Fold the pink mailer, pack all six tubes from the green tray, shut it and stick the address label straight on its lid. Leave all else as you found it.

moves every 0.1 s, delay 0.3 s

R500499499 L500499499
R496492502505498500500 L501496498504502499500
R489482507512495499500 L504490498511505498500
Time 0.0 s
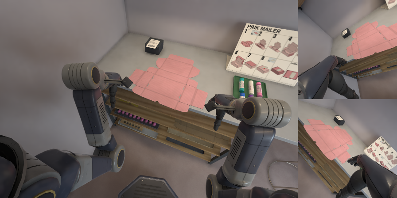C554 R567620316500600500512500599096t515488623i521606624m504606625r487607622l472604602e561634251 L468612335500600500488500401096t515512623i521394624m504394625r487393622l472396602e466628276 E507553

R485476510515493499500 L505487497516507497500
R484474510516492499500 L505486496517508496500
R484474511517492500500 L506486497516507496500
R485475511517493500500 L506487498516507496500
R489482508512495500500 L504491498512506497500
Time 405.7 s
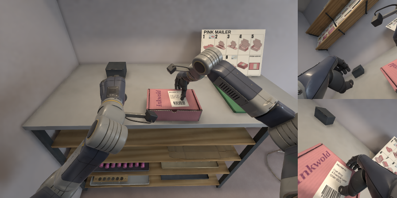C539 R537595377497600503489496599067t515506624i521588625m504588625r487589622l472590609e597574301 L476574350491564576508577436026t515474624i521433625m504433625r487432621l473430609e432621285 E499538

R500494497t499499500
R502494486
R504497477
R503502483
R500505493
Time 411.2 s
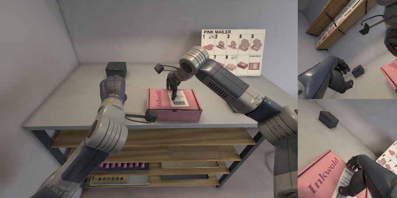C540 R527594376497600503489496599068t515505624i521588625m504588625r487589622l472590609e591572305 L476575350491565576508576436026t515474624i521433625m504433625r487432621l473430609e432621285 E499538

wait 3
R500499499
hold
hold
R510485493
R520472486501499500500
R529471480502497500500
R535477477504494500500e530500477
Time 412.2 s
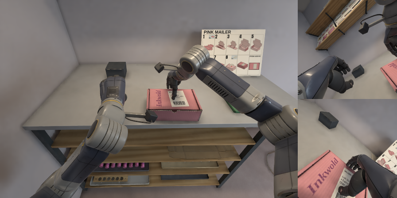C540 R527593376497600503489496599068t515505624i521588625m504588625r487589622l472590609e592572305 L476574350491564576508576436026t515474624i521433625m504433625r487432621l473430609e432621285 E499538

R540482475505492501500e534506470
R542484474505491501500e533511467
R542485474505491501500e529513466
R541485475506491501500e525514465
R541485474506491501500e520515466
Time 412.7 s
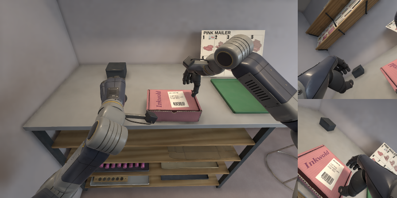C539 R546580365495599510480489597068t515505624i521588625m504588625r487589622l472590609e606571294 L476575350491564576508577436026t515474624i521433625m504433625r487432621l473430609e432622284 E499538

R541486474505492501500e518515465
R541486474505492501500
R538486476505492501500
R523491485503495500500
R507497495501498500500
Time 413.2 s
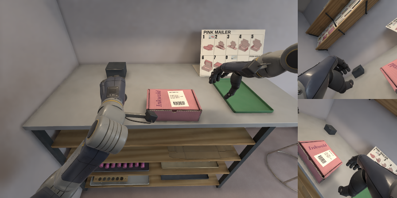C539 R569572352491597521464477591068t515505624i521588625m504588625r487589622l472590609e619579275 L476575350491564576508577436026t515474624i521433625m504433625r487432621l473430609e432621285 E499538

hold
hold
hold
hold
hold
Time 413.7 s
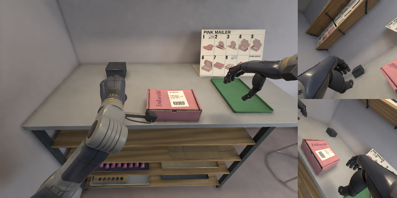C539 R578569347489596524459473587068t515505624i521588625m504588625r487589622l472590609e622583267 L476575350491564576508576436026t515474624i521433625m504433625r487432621l473430609e432621285 E499538

hold
hold
hold
hold
hold
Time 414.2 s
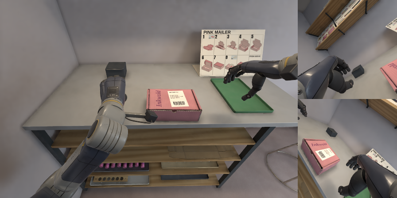C539 R578569347489596524459474587068t515505624i521588625m504588625r487589622l472590609e622583267 L476575350491564576508576436026t515474624i521433625m504433625r487432621l473430609e432621285 E499538

hold
hold
hold
hold
hold
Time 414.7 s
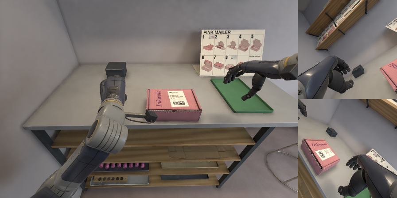C539 R578569347489596524459474587068t515505624i521588625m504588625r487589622l472590609e622583267 L476575350491564576508576436026t515474624i521433625m504433625r487432621l473430609e432621285 E499538

done
